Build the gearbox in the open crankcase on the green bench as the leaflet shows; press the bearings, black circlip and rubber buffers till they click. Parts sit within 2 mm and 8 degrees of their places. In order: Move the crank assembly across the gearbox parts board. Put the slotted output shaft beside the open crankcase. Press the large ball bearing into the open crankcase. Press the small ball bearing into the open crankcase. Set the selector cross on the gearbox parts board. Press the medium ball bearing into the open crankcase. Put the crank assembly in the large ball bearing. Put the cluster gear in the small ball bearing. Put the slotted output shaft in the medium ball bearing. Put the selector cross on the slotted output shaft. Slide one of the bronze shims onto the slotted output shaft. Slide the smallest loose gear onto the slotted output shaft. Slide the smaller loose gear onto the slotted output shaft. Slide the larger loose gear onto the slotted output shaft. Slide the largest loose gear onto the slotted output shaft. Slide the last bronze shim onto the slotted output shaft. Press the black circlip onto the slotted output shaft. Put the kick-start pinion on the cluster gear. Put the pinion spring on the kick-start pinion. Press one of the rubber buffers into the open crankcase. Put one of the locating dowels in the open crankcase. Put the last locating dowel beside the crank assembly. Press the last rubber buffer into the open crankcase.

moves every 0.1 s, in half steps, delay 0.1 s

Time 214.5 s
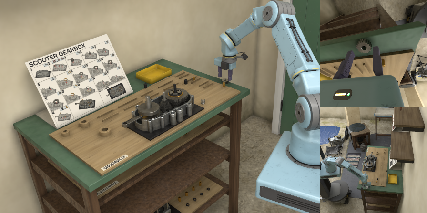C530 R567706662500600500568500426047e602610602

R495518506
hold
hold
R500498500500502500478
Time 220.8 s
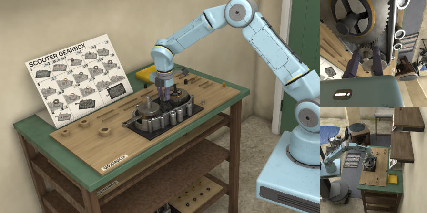C530 R493686591500600500568499426032e561595569

hold
R500498500
R502482500
R504466498
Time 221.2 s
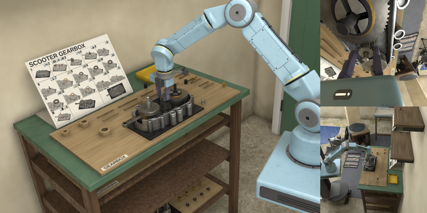C530 R493686591500600499567499426040e561596569

R504456498
R506452501500500500490
R525456512
R544464522
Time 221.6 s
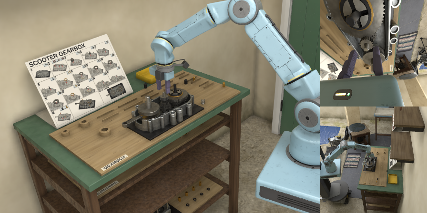C530 R494677591500600499567499426040e564592567

R565470533
R580474539502500500500
R588486545
R588504543
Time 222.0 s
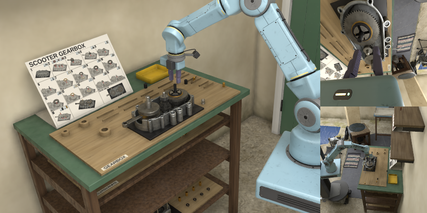C530 R505671597500600499567499426030e575585566

R580534539
R569560534
R555578529
R544584524
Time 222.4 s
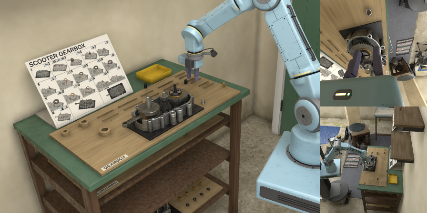C530 R525677606500600500567500426030e584583569

R534580517
R525570512
R517548509
R513532507
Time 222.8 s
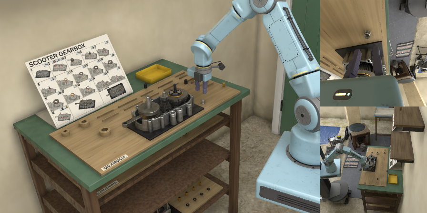C530 R533694610500600499567499426030e584588577

R506514501
R502504500
hold
hold
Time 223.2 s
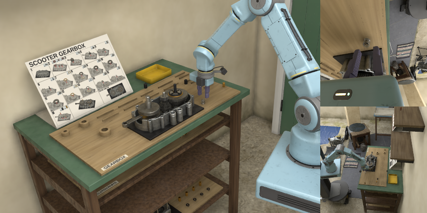C530 R535698611500600499567499426030e583590579

R494518504502500500500
R493534509
R491536509
R493526509
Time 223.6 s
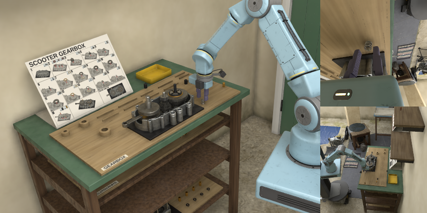C530 R534703612500600500567500426030e582592580

R496514504
hold
hold
R498500500500500500479
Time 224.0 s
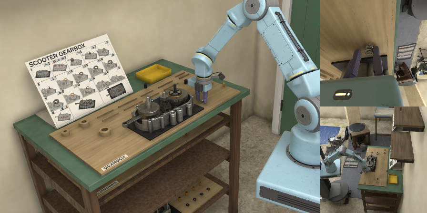C530 R533706613500600500567500426030e580595582

hold
R500500500
hold
hold
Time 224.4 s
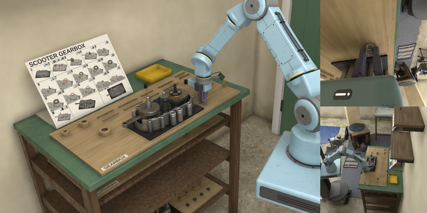C530 R533706613500600500567500426017e580595582

hold
R500496500
R498478498
R494456497
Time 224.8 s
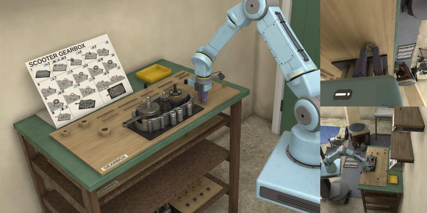C530 R533705613500600500567500426016e580594582

R485434493
R477416488
R471406484
R466406483
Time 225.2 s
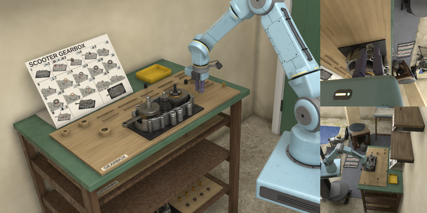C530 R530692612500600501567500426016e582588576

R458412480
R447420472
R433442466
R420466461
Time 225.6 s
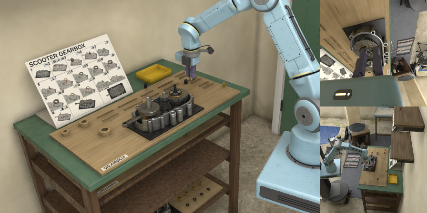C530 R521672607500600500567500426016e582583568

R414496459e450524502
R416516457498500500500
R426526462
R439528469
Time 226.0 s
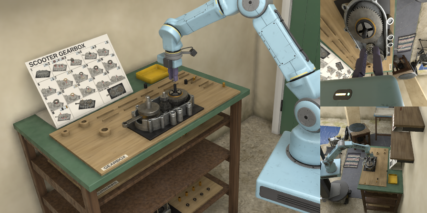C530 R500670597501600500567499426016e571587567

R458524480
R473518488500500500500
R488508495
R496502498
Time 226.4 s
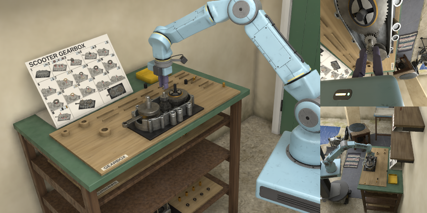C530 R492675593501600500567499426016e563592567

hold
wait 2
R500504500
R500510500
R500512500
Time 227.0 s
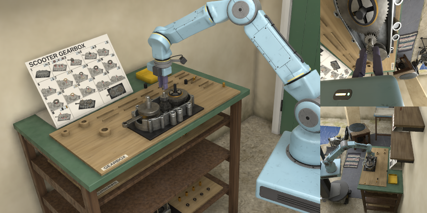C530 R492675593501600500567499426016e563593567

R500512500
R500512500
R500512500
R500512500
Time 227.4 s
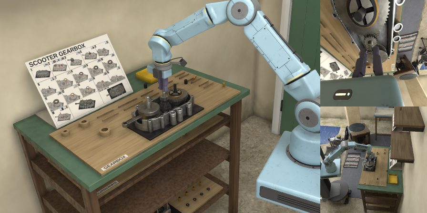C530 R492677593501600500567499426016e562594568

R500512500
R502510500
R502510500
R500512502
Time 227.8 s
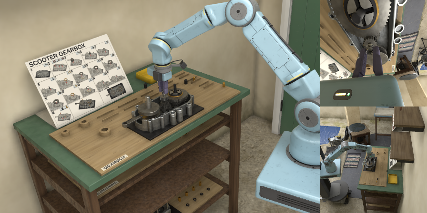C530 R492680593501600500568499426016e561594568

R498510500
R500506500
hold
hold
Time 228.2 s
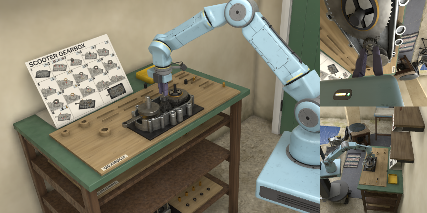C530 R492682593501600500567499426016e561595569

hold
R500502500500500500515
R500502500500500500508
hold
hold
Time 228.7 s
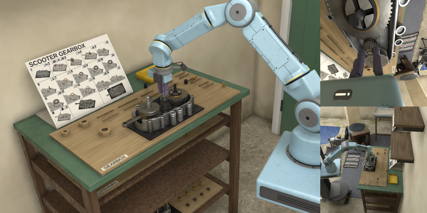C530 R492682593500600500567499426026e561595569

R502490500
R502474500
R507466509500500500505
R513468529
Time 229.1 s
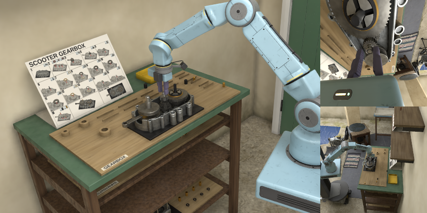C530 R492680593501600500567499426024e562594568

R521472554
R531472578
R536476591
R536480595
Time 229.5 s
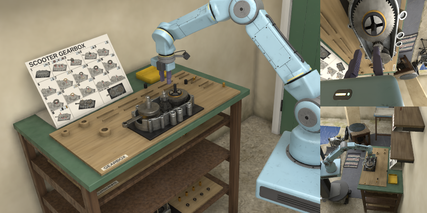C530 R496673604501600500567499426029e566593571

R539486599
R541492599
R538504597502500500500
R536518595
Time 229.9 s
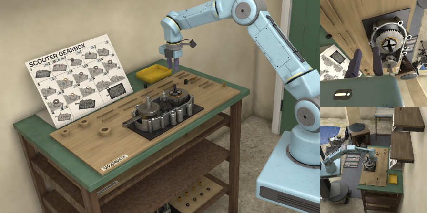C530 R504670622501600499567499426029e569598580

R536532593
R534548587
R531562580
R526574568500500502500
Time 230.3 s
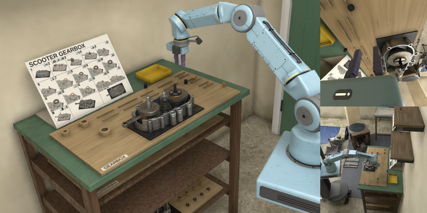C530 R512675643501600500568500426029e570609590

R523576560
R518570549
R513556535
R510540525
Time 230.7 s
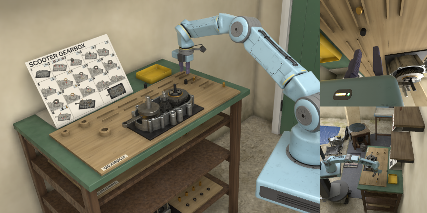C530 R518692658500600500568500426029e570622598

R505522514
hold
hold
hold
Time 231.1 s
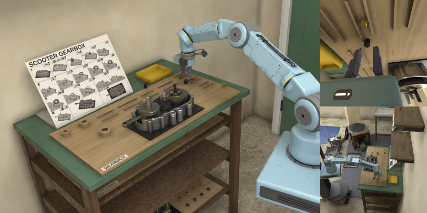C530 R519698662500600500568500426029e570627601

hold
R496518502
R493534507
R491536509
R491524507
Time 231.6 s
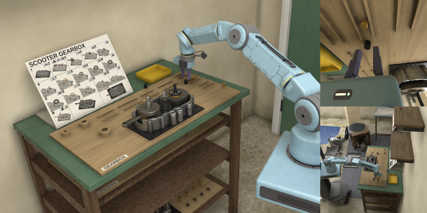C530 R519702662500600500568500426029e569630602

R494514504
hold
hold
R500500500500500500480
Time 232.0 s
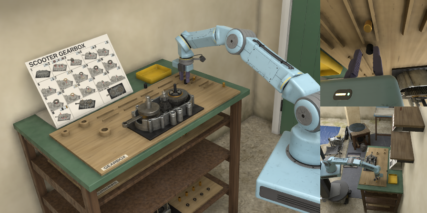C530 R517705664500600500568500426029e568634602

hold
hold
hold
hold
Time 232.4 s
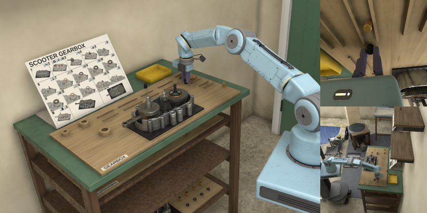C530 R517705664500600500568500426015e568634602

hold
R500496500
R500480496
R499460486
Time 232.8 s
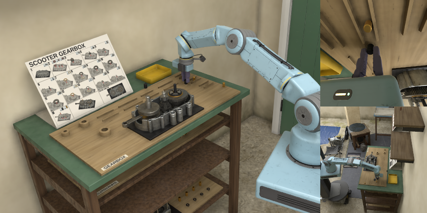C530 R517705663500600500568500426014e568634602

R495438468
R494424452e516424475
R493416442e519418466
R493418436e515420461
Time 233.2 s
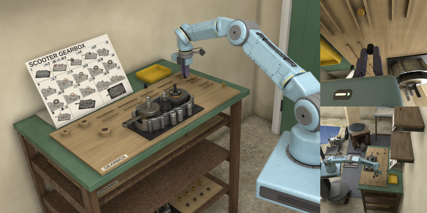C530 R517695659500600500568500426014e570622598

R489424425e514420453
R489432417e514424449
R488448409e513430447
R485462401500500498500e511436447
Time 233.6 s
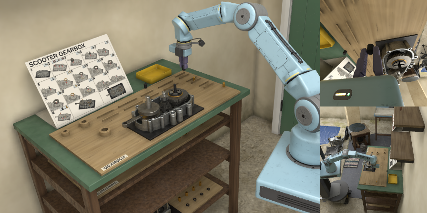C530 R514676641500600500567500426014e574604588

R485476395e507442445
R487490397
R485498395
R485498391
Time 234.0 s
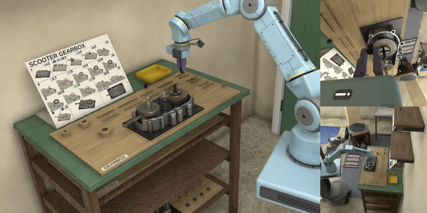C530 R512670619500600500567500426014e576591576

R487502393
R487508393
R485524399
R486542411
